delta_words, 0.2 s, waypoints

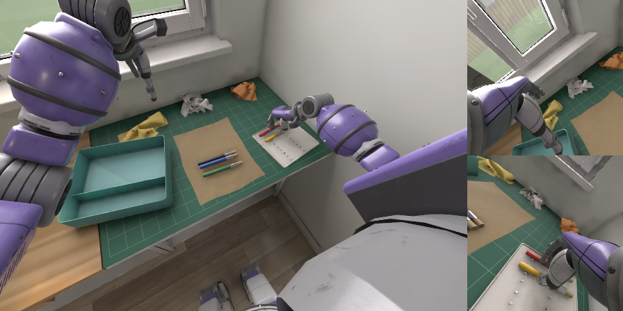R 174 551 492, 0 100 0, -57 0 82, 24, tips 15 27 124, 24 66 126, 6 66 125, -10 41 66. L -230 295 432, 0 100 0, 40 0 -92, 96, tips 15 12 123, 21 -106 124, 4 -106 125, -13 -107 122. Base. Head -23 56. Camera 601, 0 83 55, 100 0 0

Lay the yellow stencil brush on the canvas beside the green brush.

R right 14 down 9 away 9 tipaway 0 open 1t500500500i500499500m500500500r500500499 L right 0
